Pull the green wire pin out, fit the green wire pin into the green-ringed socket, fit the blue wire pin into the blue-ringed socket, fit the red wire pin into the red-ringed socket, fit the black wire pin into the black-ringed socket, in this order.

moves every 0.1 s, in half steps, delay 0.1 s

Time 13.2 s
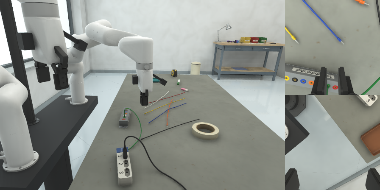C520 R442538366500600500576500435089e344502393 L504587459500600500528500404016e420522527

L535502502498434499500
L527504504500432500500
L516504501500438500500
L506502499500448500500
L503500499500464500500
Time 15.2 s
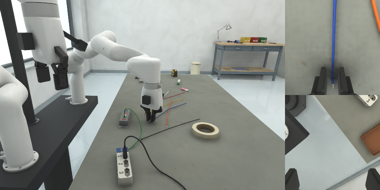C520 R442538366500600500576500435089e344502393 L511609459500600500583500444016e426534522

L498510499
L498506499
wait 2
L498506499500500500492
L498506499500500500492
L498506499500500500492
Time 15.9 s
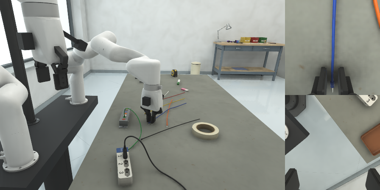C520 R442538366500600500576500435089e344502393 L511610459500600500583500444016e426534522

L500506500500500500491
hold
hold
hold
hold
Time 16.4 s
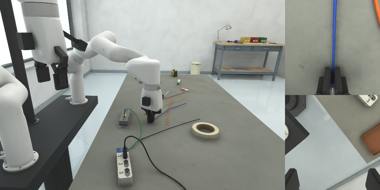C520 R442538366500600500576500435089e344502393 L511610459500600500583500444005e426534522

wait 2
L500502500
L500496500503502499500
L497484501509502494500
L494466501515504489500
L485448504524508483500
L478444511532510478500
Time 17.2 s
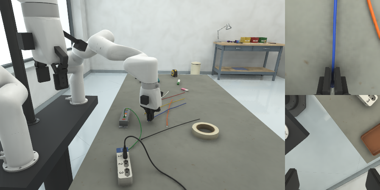C520 R442538366500600500576500435089e344502393 L510607459504600505582500443005e424534521

L464444517535510473500e431472474
L456448521540510470500e418468475
L451458522540510467500e414470480
L451472525540510467500
L449484525539512469500
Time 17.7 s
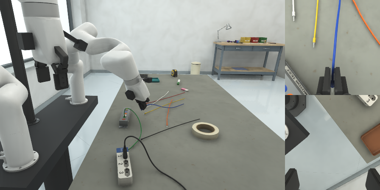C520 R442538366500600500576500435089e344502393 L500594464532588535576499434005e406526516

L447488524540512467500
L445494523539510464500
L444498525539510461500
L448504522538510463500
L453506516535512463500
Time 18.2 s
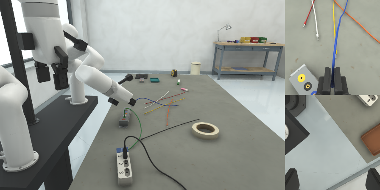C520 R442538366500600500576500435089e344502393 L486592470560558555568499427005e385523514

L463512511532510464500
L473516508530510467500
L483520503522506476500
L492520502514504483500
L497516498507502490500
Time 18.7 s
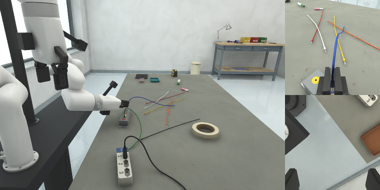C520 R442538366500600500576500435089e344502393 L479595472576526560562500421005e370532509

L498512499
L500506500
L500504500
hold
hold
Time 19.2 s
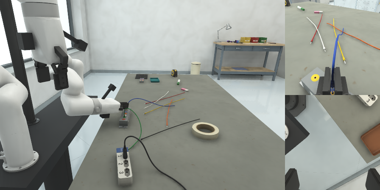C520 R442538366500600500576500435089e344502393 L479597472577523560561500421005e369535508

hold
L500502500
L503504499
L502506501
L500506500
L500508500502502501500
L500508500
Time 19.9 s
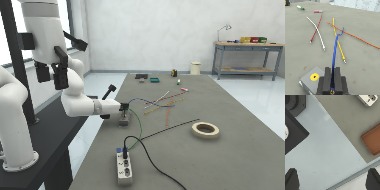C520 R442538366500600500576500435089e344502393 L479598472577523560561500421005e369536507

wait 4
L497506498
L495506497
L493506493499502502500
L491506492
L488508489
L487508486
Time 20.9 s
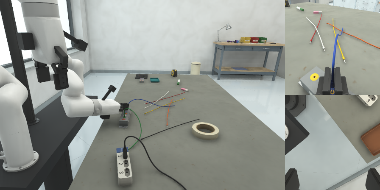C520 R442538366500600500576500435089e344502393 L479598472577522559561500421005e369536507

L487508486
L488510489
L490510490
L491510492
L493510493
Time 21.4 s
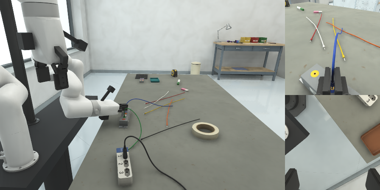C520 R442538366500600500576500435089e344502393 L478599471577522559561500421005e369537507

hold
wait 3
L496508495
L497508498
L498508499499500502500
L499508502
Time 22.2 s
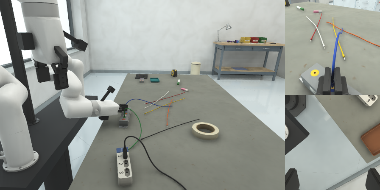C520 R442538366500600500576500435089e344502393 L478599471577522559561500421005e369537507

L501508503
L501510503
L501514503
L499516502
L498518503
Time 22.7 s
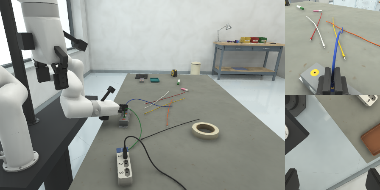C520 R442538366500600500576500435089e344502393 L478600471577522559561500421005e369537507

L498520503501500503500
hold
L498514503
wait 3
L499510502
L499506502
L500502500499500502500
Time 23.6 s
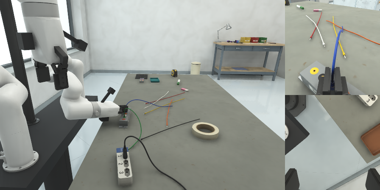C520 R442538366500600500576500435089e344502393 L478601471577522560561500421005e369538507

L502500501
L502498501498500499500
hold
hold
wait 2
L500500500500500500510
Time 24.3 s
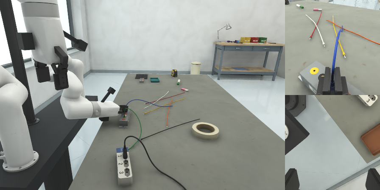C520 R442538366500600500576500435089e344502393 L478601471577523559561500421005e369537507

L499500502500500500507
hold
hold
L498500496
L496496495
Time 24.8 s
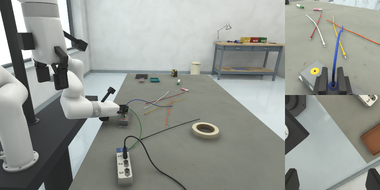C520 R442538366500600500576500435089e344502393 L478601471577523559561500421013e369537507

L492486494498500503500
L490474493493500510500
L490454490486500517500
L492442494480498525503
L499438502474500533500
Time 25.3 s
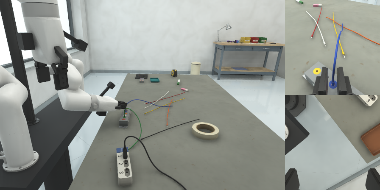C520 R442538366500600500576500435089e344502393 L475594470575533557561500421013e369531510

L509450516472500537500
L523464538473500535500
L532478552474502533500
L544488570477502530500e539438571
L553494578478502528500e540448572
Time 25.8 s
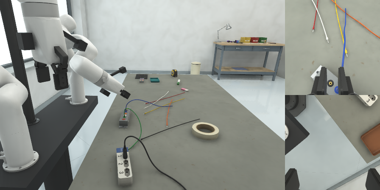C520 R442538366500600500576500435089e344502393 L480584478560566545560500420016e378510526

L554498584478502528500e543456571
L557496586478502528500
L556498585478502528500
L555500582478504528500
L556502585478504528500
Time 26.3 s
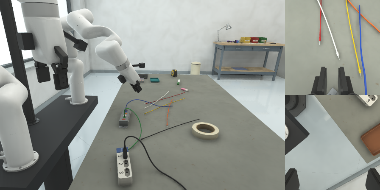C520 R442538366500600500576500435089e344502393 L495583499541586530558501419016e389499543

L555504582478502528500
L549510573477502533500
L544514562476502535500
L531516543474504533500
L518514523478504528500
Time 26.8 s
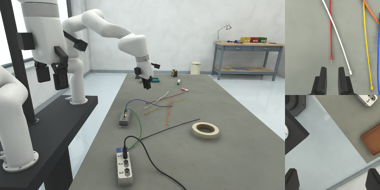C520 R442538366500600500576500435089e344502393 L508585518514598511556501417016e401499547

L509510508482502522500
L503508502490502515500
L502502501494500505500
hold
hold
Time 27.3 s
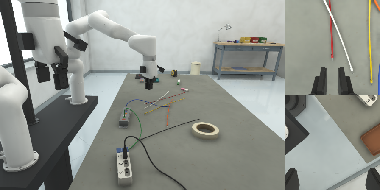C520 R442538366500600500576500435089e344502393 L510587519500600500555500416016e408503546

hold
hold
L499510502
L497524501502500501500
L497546501502498501500
L497562498
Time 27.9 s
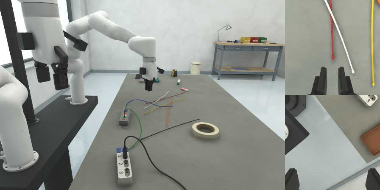C520 R442538366500600500576500435089e344502393 L510591520500600500555500417016e409503545

L497572501500496500500
L498570499e513518475
L497558498500498500500
L497544501
L500528500
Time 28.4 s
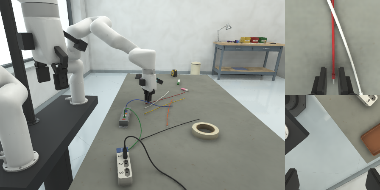C520 R442538366500600500576500435089e344502393 L509607520499600501557501418016e412507540

L500518500
L501508498
L500506500
hold
hold
L500502500500500500484
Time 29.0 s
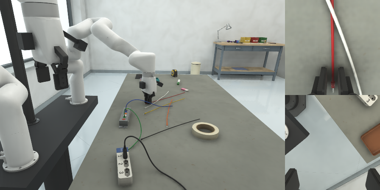C520 R442538366500600500576500435089e344502393 L509610519500600500557500418016e413508539

hold
hold
hold
hold
hold
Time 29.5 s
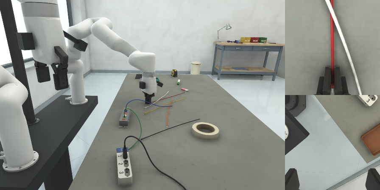C520 R442538366500600500576500435089e344502393 L509610519500600500557500418005e413508539

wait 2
L497498501
L494496498501500498500
L485490487505500493500
L471486475509500487500
L453484463515500479500
L440486456521500473500
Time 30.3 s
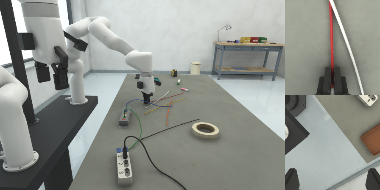C520 R442538366500600500576500435089e344502393 L506609517504600503557500418005e408506539

L432484448524500468500
L430482449524500468500e420486496
L438472452523500467500
L450458456523502470500
L466442454522502472500
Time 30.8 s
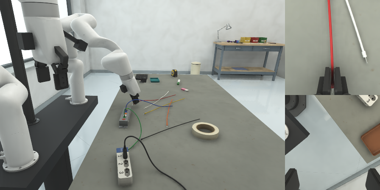C520 R442538366500600500576500435089e344502393 L489604506531593521557499418005e389500541

L476428450522502472500
L483424437522502472500
L486430425521504473500
L485448417520504470500
L483462408520504468500
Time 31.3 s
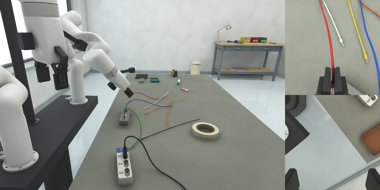C520 R442538366500600500576500435089e344502393 L483587491553577535554500416005e375503536

R500500500 L479480400523506467500
L483490401524506465500
L484498404522506464500
L481498401521508463500
L481504411519506465500
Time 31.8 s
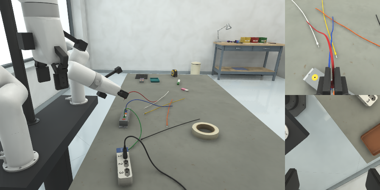C520 R442538366500600500576500435089e344502393 L478582466574551544550500414005e365521518

L484512425517506468500
L488528448514504476500
L494540469510504482500
L504548488507502490500
L508548498
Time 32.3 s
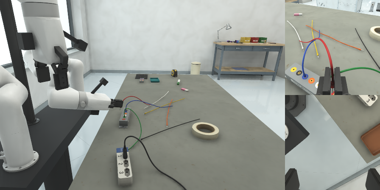C520 R442538366500600500576500435089e344502393 L474587450586525545547500412005e363542506

L513538506
L513530509
L513518506
L513512506
L507506505
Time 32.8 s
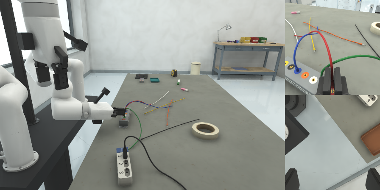C520 R442538366500600500576500435089e344502393 L477596451586522545547501411005e364547504

L502504501
hold
hold
hold
L502502501
L502504501
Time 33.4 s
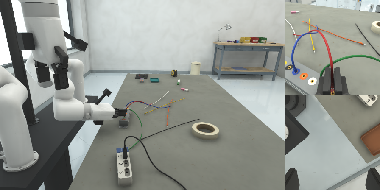C520 R442538366500600500576500435089e344502393 L478597451586523545546501411005e365547504

L502506501
L499508502
L499508502
L499508502
hold
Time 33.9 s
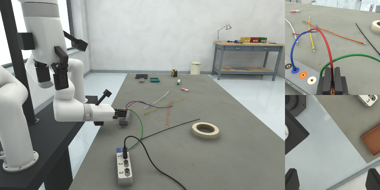C520 R442538366500600500576500435089e344502393 L478598451586522545546500411005e365548504

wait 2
L497506501
L496506499
L494506498
L492506497
L489508495501502503500
L487508494
L487510494
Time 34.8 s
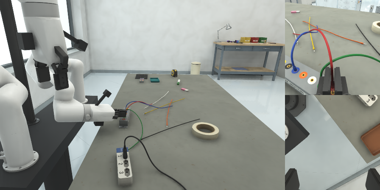C520 R442538366500600500576500435089e344502393 L478598451586522545546500411005e365548504

hold
L491512496
L492512497
hold
hold
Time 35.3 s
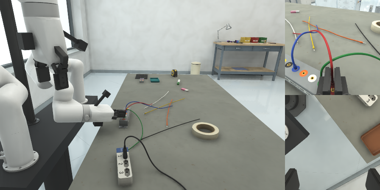C520 R442538366500600500576500435089e344502393 L477599451587522545546500411005e364548504

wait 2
L492512497
L492516497
L492518497
L494520498
L496520502
L496522502
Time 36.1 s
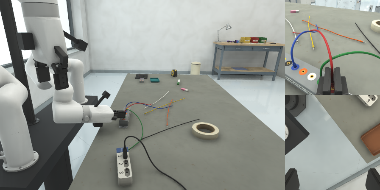C520 R442538366500600500576500435089e344502393 L477599451587521545546500411005e364549504

L498522503502498504500
L497522505
L497522505
hold
hold
